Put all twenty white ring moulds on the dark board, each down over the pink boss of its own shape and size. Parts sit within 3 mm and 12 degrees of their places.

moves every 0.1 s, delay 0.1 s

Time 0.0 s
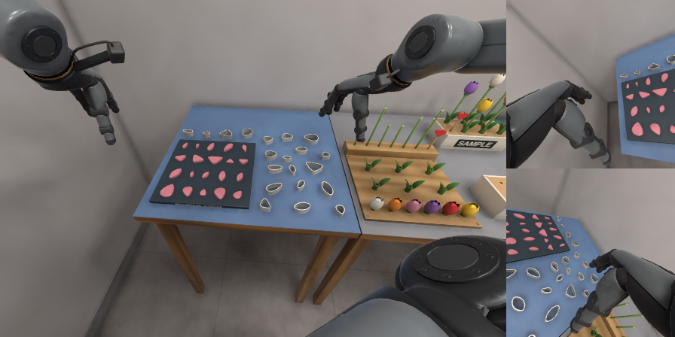C545 R551574364500600501456499590096t517487622i529606624m506607625r482607621e600504266 L425566350501600500544500410096t517513622i529394623m506393625r482393621e386531254 E475545

hold
R500497500 L500497500
R500491500e500491500 L500491500e500491500
R500483500e500482500 L500483500e500483500
R500477499e500478500 L500477499e500478500
R500473499e500478498 L500473499e501477500
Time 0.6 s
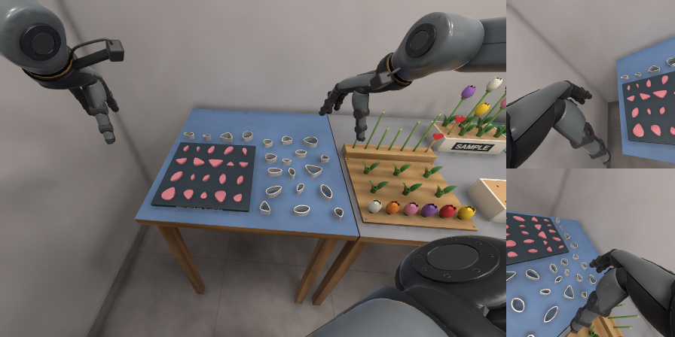C545 R551573364500600501456499590096t517487622i529606624m506607625r482607621e600504266 L425565350501600500544500410096t517513622i529394623m506393625r482393621e386531254 E475545

R500475500e500478499 L500475500e501477500
R500478500e500478500 L500479500e500478500
R500480500e500478500 L500480500e500479500
R500479500e500479500 L500479500e500479500
R500481500e500480501 L500481500e500480500
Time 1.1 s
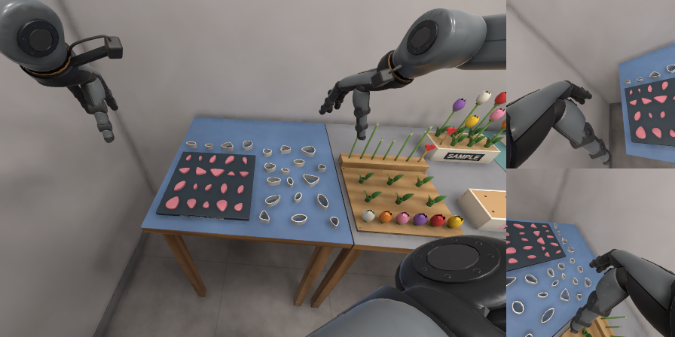C545 R551573364500600501456499590096t517487622i529606624m506607625r482607621e599504266 L425564350501600500544500410096t517513622i529394623m506393625r482393621e386530254 E475545

R500486500e501481502 L500486500e499482500
hold
hold
L500501500
hold
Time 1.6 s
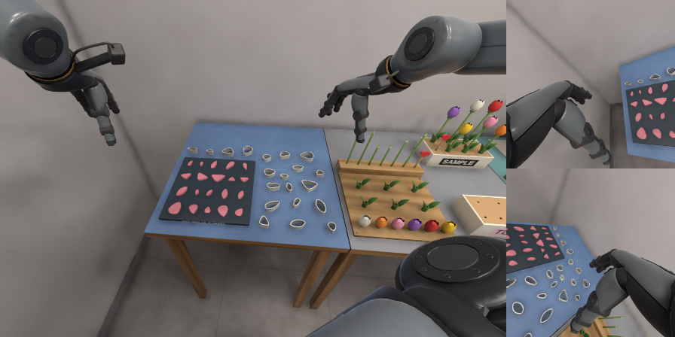C545 R551574364500600501456499590096t517487622i529606623m506607625r482607621e600504266 L425566350501600500544500410096t517513622i529394623m506393625r482393621e386531254 E475545

hold
B501500499
B504500492
B511500479
R501500501 B519499463
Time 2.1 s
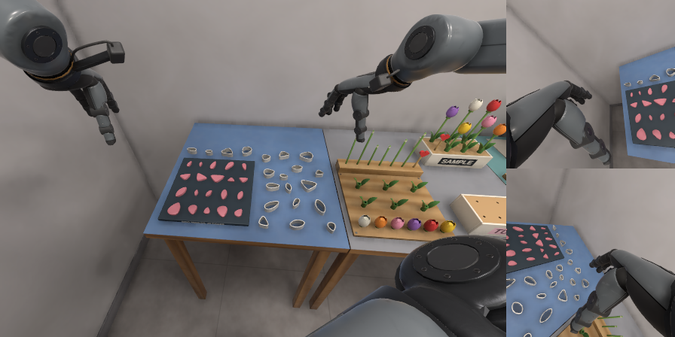C544 R551574365500600501456499590096t517487622i529606623m506607625r482607621e600504267 L425565350501600500544500410096t517513622i529394623m506393625r482393621e386531255 E475545

L501501504 B526499450
B531498441
B535498434
R501500500 L502500500 B538497428
B540497426
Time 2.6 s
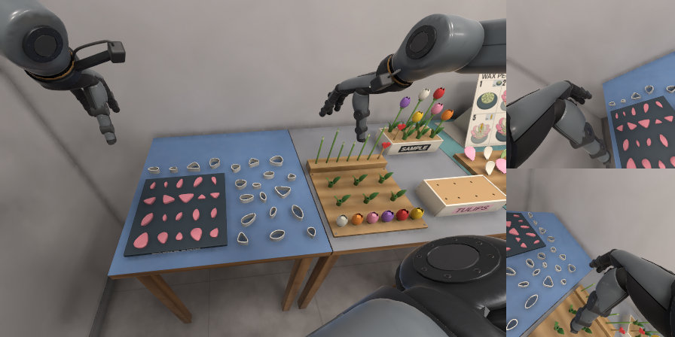C545 R552574364500600501456499590096t517487622i529606623m506607625r482607621e600504266 L425566350501600500544500410096t517513622i529394623m506393625r482393621e386531254 E475545

B540497425
B539497428
B536497433
B532498442
L500499498 B526498453
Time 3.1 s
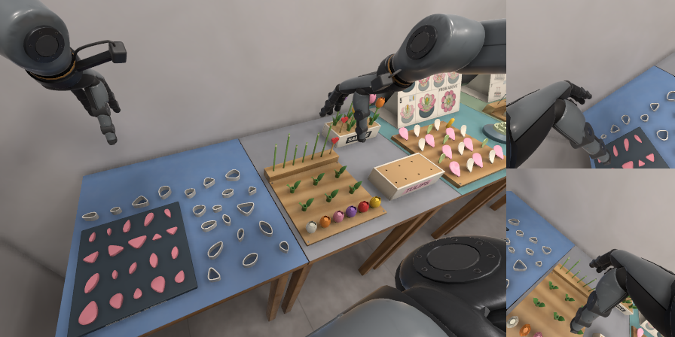C545 R552574364500600500456500590096t517487622i529606623m506607625r482607621e600504265 L426566350501600500544499410096t517513622i529394623m506393625r482393621e386531254 E475545

B520499464
R499499498 B513499476
L499499497 B506499490
R499499498 L498499497
R499498498
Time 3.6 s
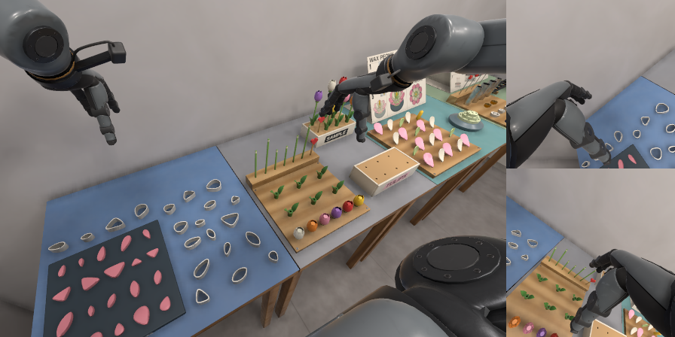C545 R551574364500600500456500590096t517487622i529606623m506607625r482607621e600504265 L425566349500600500544499410096t517513622i529394623m506393625r482393621e386531254 E475545

hold
hold
hold
hold
hold
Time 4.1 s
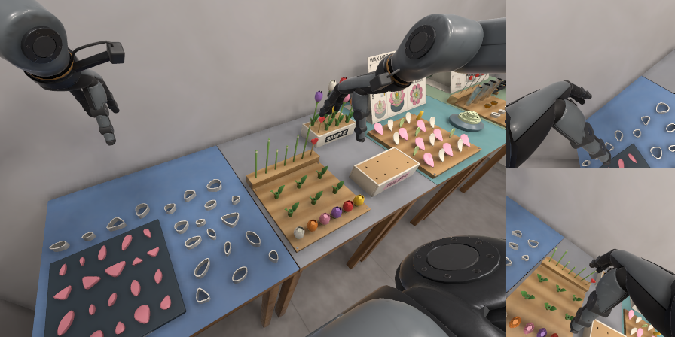C545 R551574364500600501456499590096t517487622i529606623m506607625r482607621e600504266 L425566349501600500544500410096t517513622i529394623m506393625r482393621e385531254 E475545

L500499499
hold
L500500500 B500500500 E501500
E516505
E543512
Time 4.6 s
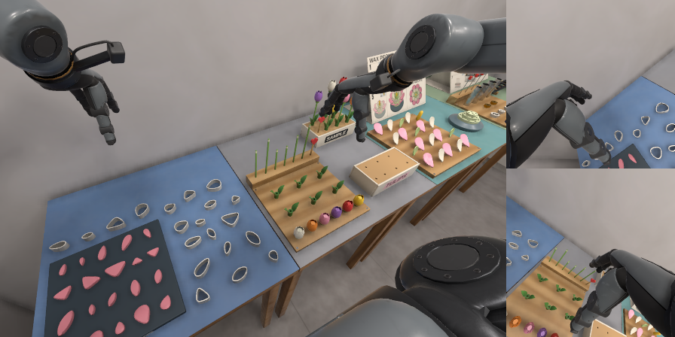C545 R553574364500600501458499591096t517487622i529606623m506607625r482607621e600504265 L426566350501600500543500409096t517513622i529394623m506393625r482393621e386531255 E475545

E571520
E585524
E577522
E551515
hold
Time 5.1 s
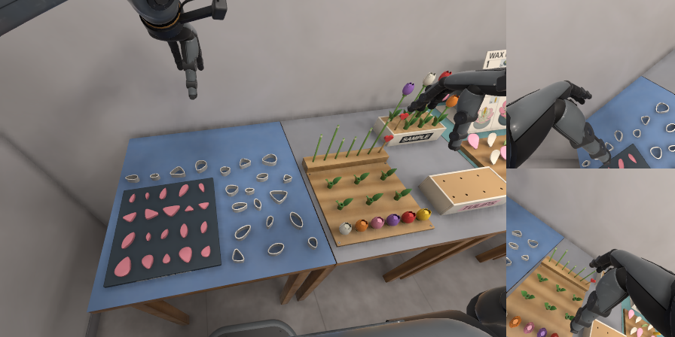C551 R597572337500600501493499600096t517487622i529606623m506607625r482607621e605502228 L474564370500600500507500400096t517513622i529394623m506393625r482393621e402529296 E496551

hold
hold
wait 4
Lm500508500r500502501
Lm500530495r502525501
Li500501500m500553475r505554485
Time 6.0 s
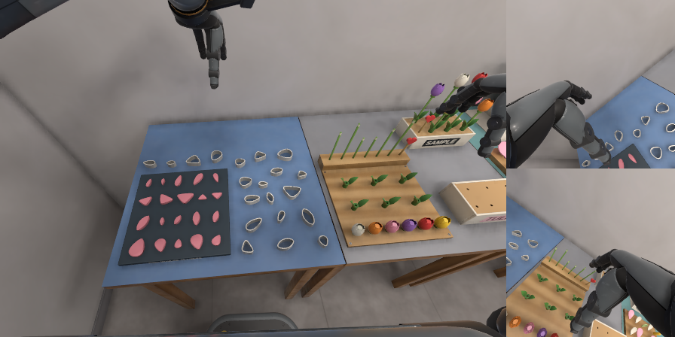C551 R600572334500600501496499600096t517487622i529606623m506607625r482607621e605502224 L478564371500600500504500400096t517513622i529394623m506398625r482395622e404529299 E498552

Lm500552454r505559459
Lm500531457r502539447
hold
hold
Lr500500495
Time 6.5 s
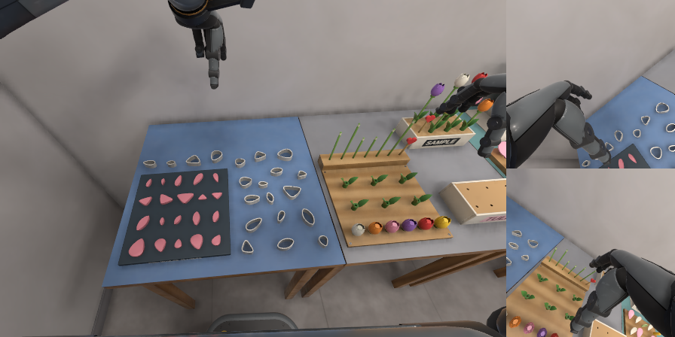C551 R600572334500600501496499600096t517487622i529606623m506607625r482607621e605502224 L478564371500600500504500400071t517513622i529395624m506456576r487459570e404529299 E498552

hold
Rm500492500r500498500
Rm500470495r502475501
Rm500447475r505446485
Ri500499500m500448454r504441460
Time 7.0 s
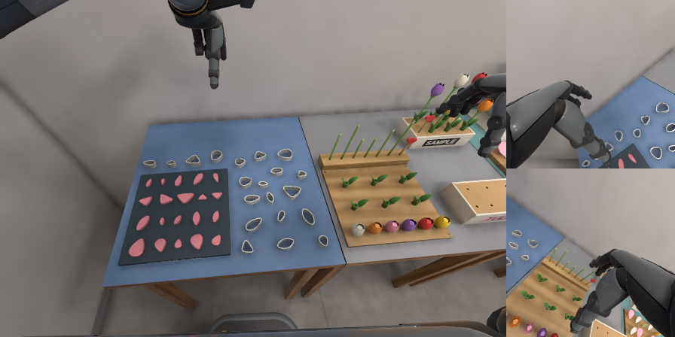C551 R600572334500600501496499600092t517487622i529606623m506587622r483592622e605502224 L478564371500600500504500400071t517513622i529395624m506456575r487459567e404529299 E498552

Rm500469457r502461446
Rr501485464
Rr500497486
Rr500500495
hold
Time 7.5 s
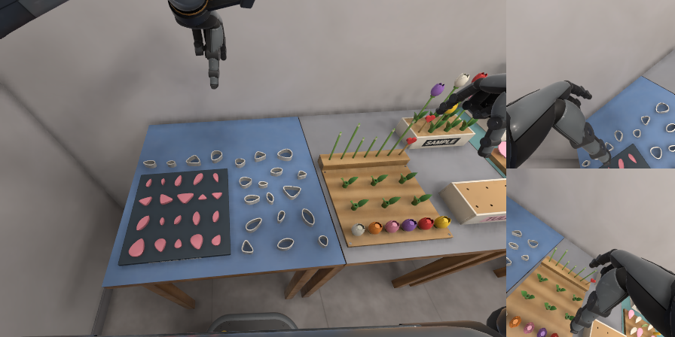C551 R600572334500600501496499600071t517487622i529605624m506544575r487539570e605502224 L478564371500600500504500400071t517513622i529395624m506456575r487459567e404529299 E498552

L502501499500500498500
L508502498499499494500
L515503496497498489500
L523503493495497483500e498506500
L530502490494496476500e496508499
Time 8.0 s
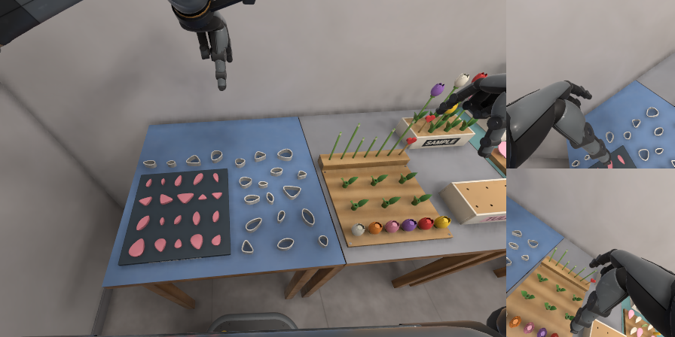C551 R600572334500600501496499600071t517487622i529605624m506544575r487540567e605502224 L484564370512599497506496400071t517513622i529395624m506456575r487459567e404530300 E498552

L535499488491494470500e494513499
L539494485488492465500e495516500
L541487484484489460500e494517499
L540479485479486455500e493520498
L535469489473484451500e492523497
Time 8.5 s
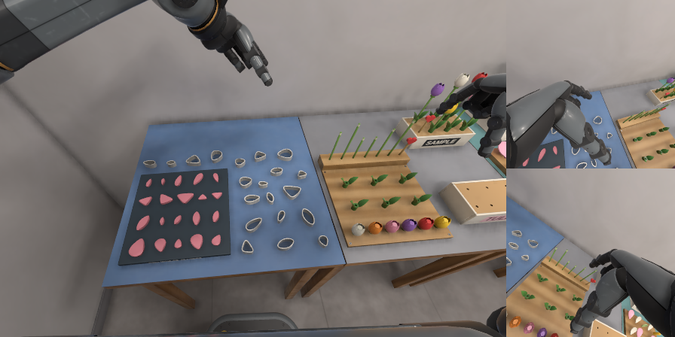C551 R600572334500600501496499600071t517487622i529605624m506544575r487540567e605502224 L508558361575564484511464407071t517513622i529395624m506456575r487459567e401539299 E498552

L528460494468482448500e492523496
L516453502462480445500e492526495
L501450512456478443500e492528494
L485452524451478442500e492529492
L468459536448478440500e492529491
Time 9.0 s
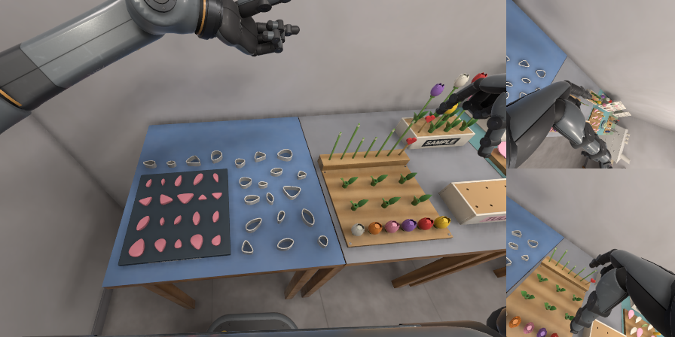C551 R600572334500600501496499600071t517487622i529605624m506544575r487540567e605502224 L515534364596474505480417448071t517513622i529395624m506456575r487459567e398549297 E498552

L451471546445478438500
L436488553443479436500
L426508554443479435500
L419531551444479435500
L418550543446478435500
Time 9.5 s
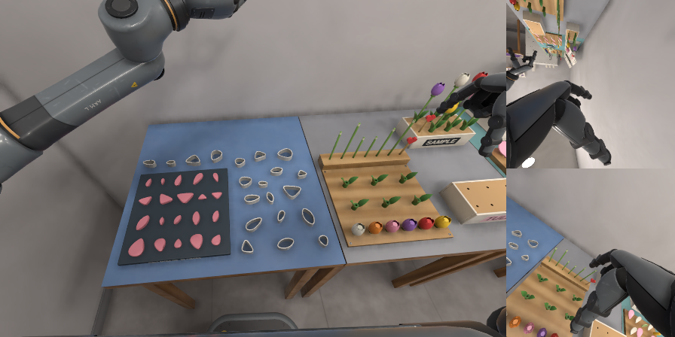C551 R600571334500600501496499600071t517487622i529605624m506544575r487540567e605502224 L477528395509456589403474497071t517513622i529395624m506456575r487459567e393567290 E498552

L420567533449477436500e497532481
L422579522453474438500e499532480
L424587510457471441500e501534478
L431592497461469445500e502534476
L440591486465468450500e502530476
